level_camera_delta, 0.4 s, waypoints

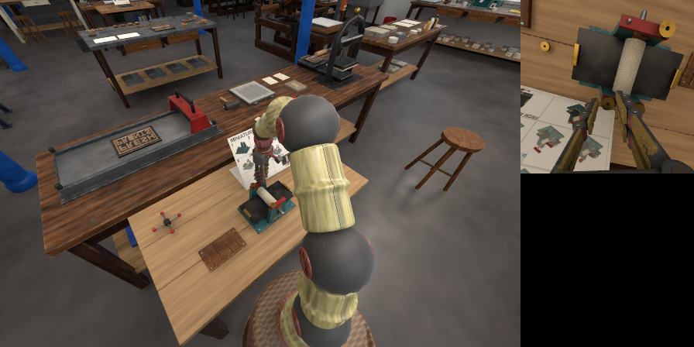R 15 740 634, 0 100 0, -57 1 -82, 33. Base. Head -29 48. Camera 898, 0 75 66, 100 0 0

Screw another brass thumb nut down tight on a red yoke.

R499501499500398500500 B500499500
